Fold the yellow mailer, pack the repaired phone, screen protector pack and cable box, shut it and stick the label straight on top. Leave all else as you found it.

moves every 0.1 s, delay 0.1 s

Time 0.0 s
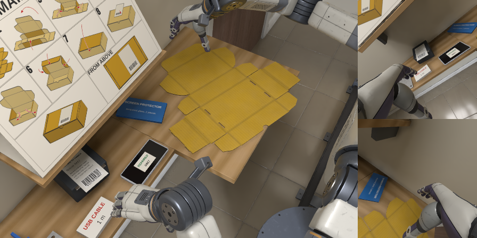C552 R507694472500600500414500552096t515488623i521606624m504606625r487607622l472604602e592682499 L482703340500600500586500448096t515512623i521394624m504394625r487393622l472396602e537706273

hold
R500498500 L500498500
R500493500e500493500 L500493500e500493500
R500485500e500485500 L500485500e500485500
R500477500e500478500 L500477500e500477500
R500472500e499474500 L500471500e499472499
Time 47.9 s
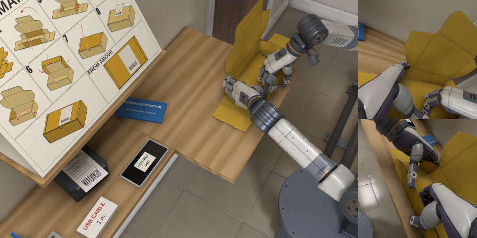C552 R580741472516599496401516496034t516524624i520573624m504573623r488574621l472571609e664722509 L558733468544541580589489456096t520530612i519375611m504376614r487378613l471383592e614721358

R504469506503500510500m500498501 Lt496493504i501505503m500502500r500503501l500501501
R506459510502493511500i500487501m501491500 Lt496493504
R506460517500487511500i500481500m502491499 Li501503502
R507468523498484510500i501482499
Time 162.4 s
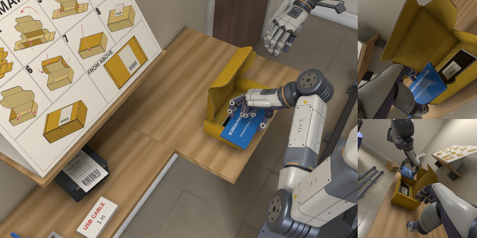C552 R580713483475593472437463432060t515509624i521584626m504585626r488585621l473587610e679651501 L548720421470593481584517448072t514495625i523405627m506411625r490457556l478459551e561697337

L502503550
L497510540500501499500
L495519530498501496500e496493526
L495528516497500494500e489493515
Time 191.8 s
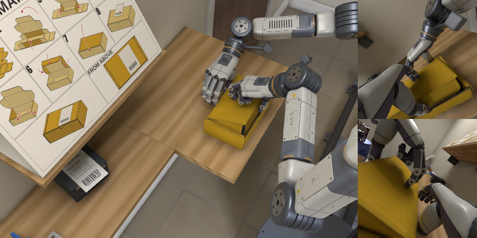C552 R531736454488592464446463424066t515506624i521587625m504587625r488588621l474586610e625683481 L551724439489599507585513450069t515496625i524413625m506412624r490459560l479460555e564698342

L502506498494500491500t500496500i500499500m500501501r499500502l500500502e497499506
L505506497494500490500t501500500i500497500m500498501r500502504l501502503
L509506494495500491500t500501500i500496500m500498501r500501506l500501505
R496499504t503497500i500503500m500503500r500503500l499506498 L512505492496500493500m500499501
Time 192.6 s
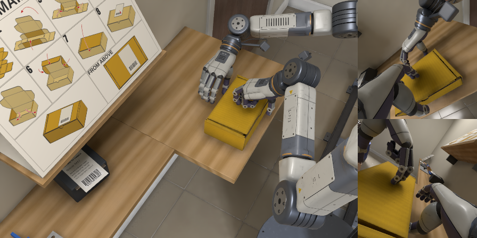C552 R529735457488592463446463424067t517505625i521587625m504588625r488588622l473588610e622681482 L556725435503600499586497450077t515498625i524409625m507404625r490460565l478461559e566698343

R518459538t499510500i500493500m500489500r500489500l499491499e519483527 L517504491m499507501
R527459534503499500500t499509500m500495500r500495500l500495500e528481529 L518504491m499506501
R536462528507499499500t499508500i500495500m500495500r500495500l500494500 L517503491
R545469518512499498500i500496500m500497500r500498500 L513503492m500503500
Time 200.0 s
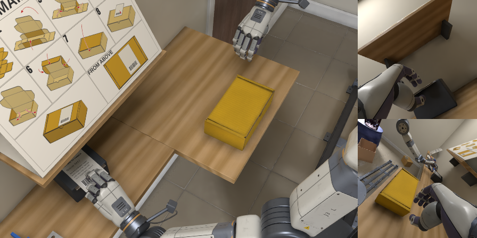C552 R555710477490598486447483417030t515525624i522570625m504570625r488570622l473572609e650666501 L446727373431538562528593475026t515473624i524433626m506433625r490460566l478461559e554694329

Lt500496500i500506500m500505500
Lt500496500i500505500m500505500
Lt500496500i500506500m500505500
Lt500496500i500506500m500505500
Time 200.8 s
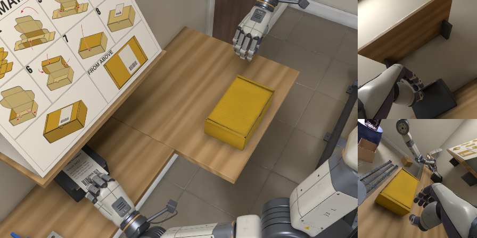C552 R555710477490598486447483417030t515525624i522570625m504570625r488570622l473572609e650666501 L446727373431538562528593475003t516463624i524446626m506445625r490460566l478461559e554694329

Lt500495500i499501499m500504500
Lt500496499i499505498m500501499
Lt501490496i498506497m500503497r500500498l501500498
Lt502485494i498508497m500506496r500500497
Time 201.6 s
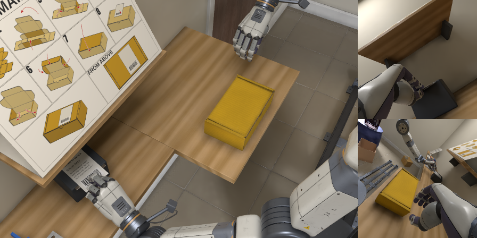C552 R555710477490598486447483417030t515525624i522570625m504570625r488570622l473572609e650666501 L446726373431537562528593475000t515462624i524450626m506449624r490460562l479461556e554694329

Lr500500497l500500498
Ll500500498
hold
Lr500499498l500499498
Le498499491
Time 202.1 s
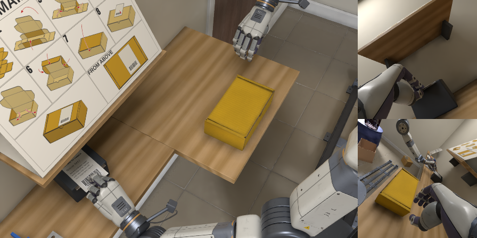C552 R555710477490598486447483417030t515525624i522570625m504570625r488570622l473572609e650666501 L445726373431537562528593475000t515462624i524450626m507449624r490460559l479460554e554694329

Le497497483
Lm499503499r499499498l500499499e495496479
Le494495480
Le493494481
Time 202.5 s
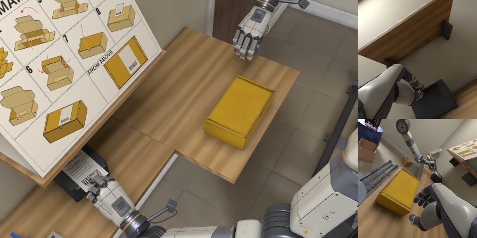C552 R555710477490598486447483417030t515525624i522570625m504570625r488570622l473572609e650666501 L446726373431537562528593475000t515462624i524450626m506449624r490459557l479459552e553693324

Lr500498499l500499499e492493482
Le491492483
Le490491483
Le489491484
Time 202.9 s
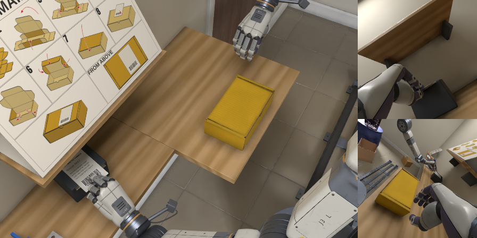C552 R555710477490598486447483417030t515525624i522570625m504570625r488570622l473572609e650666501 L446726373431537562528593475000t515462624i524450626m506449624r490457556l478458551e550691318

Le489491485
Le488490487
Le487489488
Le487488489
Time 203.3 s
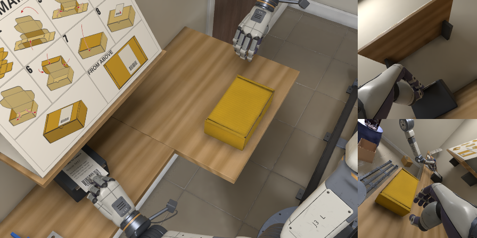C552 R555710477490598486447483417030t515525624i522570625m504570625r488570622l473572609e650666501 L446726373431537562528593475000t515462624i524450626m506449624r490457556l478458551e546687312

L500502500e486488490
Le486488491
Le485488492
Le485487494
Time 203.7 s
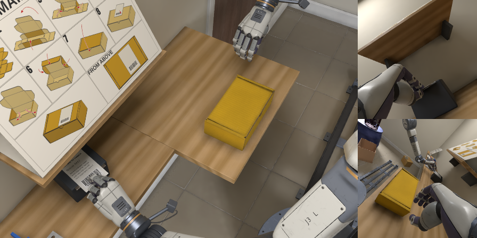C552 R555710477490598486447483417030t515525624i522570625m504570625r488570622l473572609e650666501 L446726373431537562528593475000t515462624i524450626m506449624r490457556l478458551e541683308

Le485487495
Le485487497
Le485487497
L502498498
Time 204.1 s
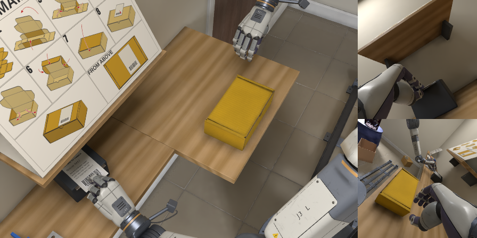C552 R555710477490599486447483417030t515525624i522570625m504570625r488570622l473572609e650666501 L446726373431537562528593475000t515462624i524450626m506449624r490457556l478458551e536678306

L505493495
L508490492
L512487489
L514483488i499504498
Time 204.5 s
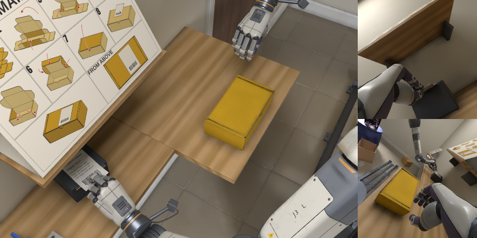C552 R555711477491598486447483417030t515525624i522570625m504570625r488570622l473572609e650666501 L447724372431538562528593475000t515461624i523451625m506448625r490457556l478458551e534674302

L515481487
L517481486
L521480485i500502499e507480469
L532477484e510474465
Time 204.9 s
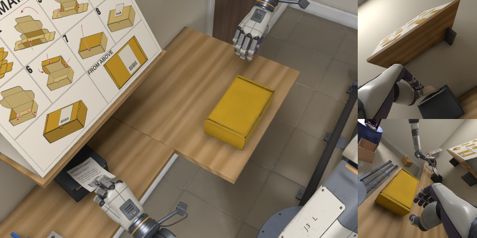C552 R555710477490598486447483417030t515525624i522570625m504570625r488570622l473572609e650666501 L452717367431538562528592475000t514461624i523452625m506448625r490457556l478458551e538669291

L543473483e513469461
L552473491e515470465
L555477502e513477474
L552486519500499501500e512493487
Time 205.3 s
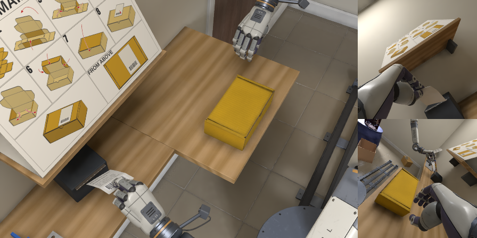C552 R555710476490598486447483417030t515525624i522570625m504570625r488570622l473572609e650666501 L468708361431538562528592474000t514461624i524452625m506448625r490457556l478458551e542658277

L548494533500498501500
L546499542500498501500
L545500544500498501500
L545500544499498501500
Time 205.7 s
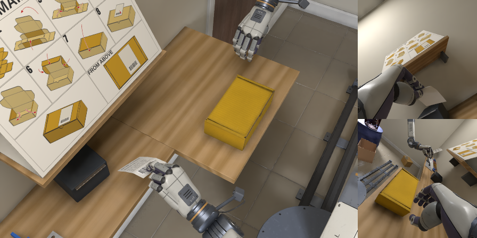C552 R555710477490598486447483417030t515525624i522570625m504570625r488570622l473572609e650666501 L487704372429538560528593475000t514461624i524452625m506448625r490457556l478458551e547660274

L545500544e518532518
L545500544499498500500e518532521
L544500544
L545500544499498501500
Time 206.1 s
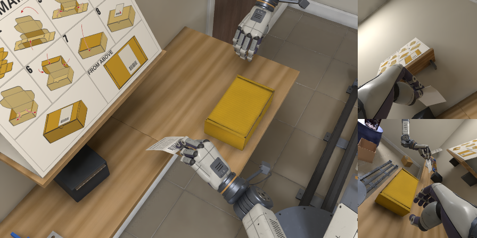C552 R555710477490599486447483417030t515525624i522570625m504570625r488570622l473572609e650666501 L504704388427538557528593475000t514461624i524452625m506448625r490457556l478458551e555672281

L544500543t503485494i499501499m500505497
L546500544499498501500
L545500544e529530537
L545500544499498500500e529527539
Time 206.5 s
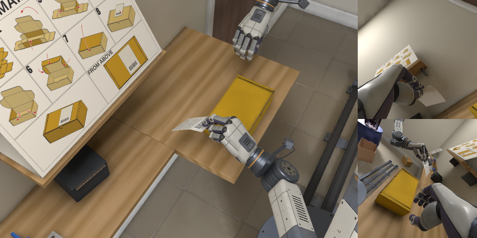C552 R555710477490599486447483417030t515525624i522570625m504570625r488570622l473572609e650666501 L521704405425538555528593474000t514460624i524451625m506448625r490457556l478458551e565686293

L544500544499498501500e528524541
L544500544499498501500e530521543
L545500544500498501500e531518544
L545500544500498500500e526514546
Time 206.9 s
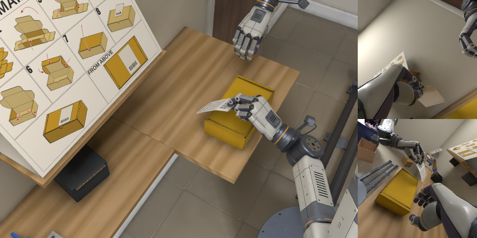C552 R555710477490599486447483417030t515525624i522570625m504570625r488570622l473572609e650666501 L539704422423538552528592474000t514460624i523451625m506448625r490457556l478458551e577696308

R499501499t500495501i499505500m500505500r500505500l500505500 L544502543499498500500e524511546
R492505494501500499500 L535511534e518507538
R483511487503499498500t500495500 L524524522e512503527
R477514481504498497500i500501500 L513530510
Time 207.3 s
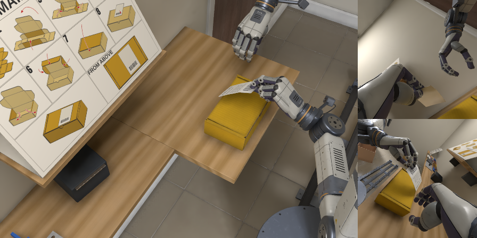C552 R554711476491599486447483417037t515521625i521573625m504573625r488573622l473575609e649667500 L555705438421538549528592474000t514460624i523451625m506448625r490457556l478458551e587700326

R474515479505498497500 L506529503
R475515479505498497500 L503525499500500500500
R477514480505499497500 L503521499
R485509487 L503518499
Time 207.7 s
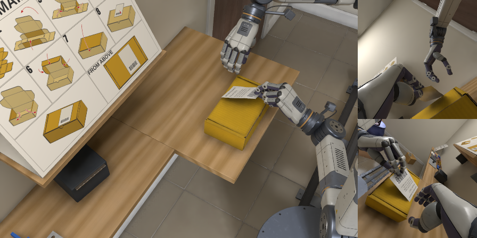C552 R545717469495600492448490415040t515519624i521574625m504575625r488575622l473577609e638670497 L559716440421537549528593474000t514460624i523451625m506448625r490457556l478458551e588700331

R493504494 L503517499
L502512499
hold
hold
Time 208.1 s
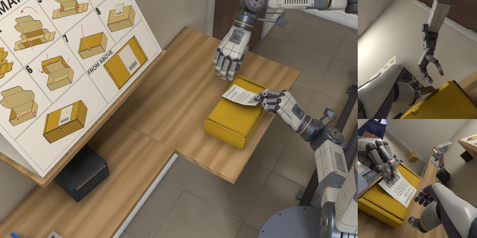C552 R541719465497600494449494414040t515519624i521574625m504575625r488575622l473577609e633672495 L560723440421537549528593474000t514460624i523451625m506448625r490457556l478458551e589700333

hold
L500500500504498497500
L500500500508495495500
L500500500510493494500
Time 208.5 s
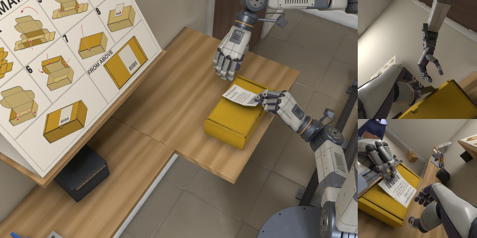C552 R541719465497600494449493414040t515519624i521574625m504575625r488575622l473577609e633672495 L560723440421537549529593476000t514460624i523451625m506448625r490457556l478458551e589700333

L500500501510493494500
L500500501507495496500
L499500500503498498500
Lt504486494m499506497
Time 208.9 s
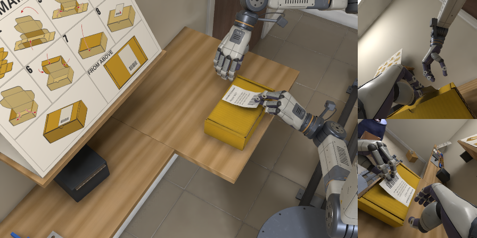C552 R541719466497600494449493414040t515519624i521574625m504575625r488575622l473577609e633672495 L560723440420537547537592490000t515460624i523451625m506448625r490457556l478458551e593700338

hold
hold
R499503486501500499500
R497505472503500499500
